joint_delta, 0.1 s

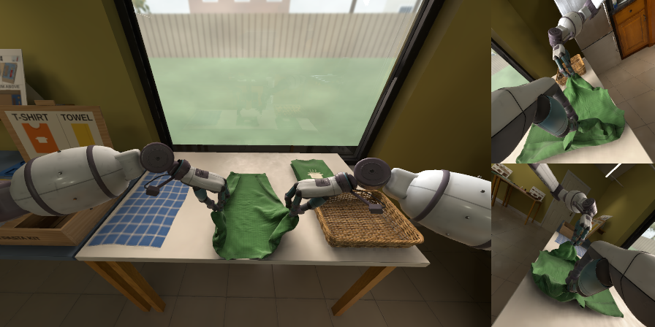R joints 85 68 -65 116 119 -46 -54, 605 -169 122, 5 34 -94, 15 93 35, 0, tips 21 52 154, 32 62 155, 5 63 154. L joints 101 58 -78 117 103 -51 -33, 613 96 134, 2 -14 -99, -13 98 -14, 0, tips 18 -48 153, 26 -64 155, 5 -61 155. Torso joints 413. Base. Head 0 35. Camera 233 0 582, 82 0 -57, 0 -100 0

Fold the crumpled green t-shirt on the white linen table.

R494500503496507504487500t503528488i497481491m501491495 L506484496495489492518500t506472489i503520491m501510494 B500500500
